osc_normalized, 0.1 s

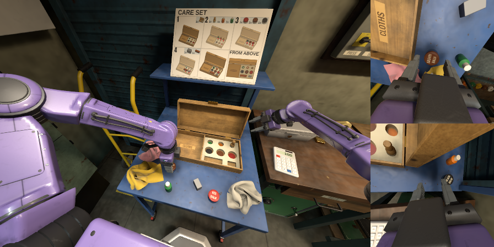R 705 -212 921, 27 51 -82, 87 24 44, 45. L 388 161 885, 2 -3 -100, -99 -13 -2, 63. Base. Camera 129 23 1411, 69 20 -69, 27 -96 0

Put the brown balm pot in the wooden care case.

[0.000, 0.000, 0.000, 0.000, 0.000, 0.000, 0.04, 0.002, 0.003, -0.027, 0.007, 0.006, -0.024, -0.34, 0.000, 0.000, 0.000]
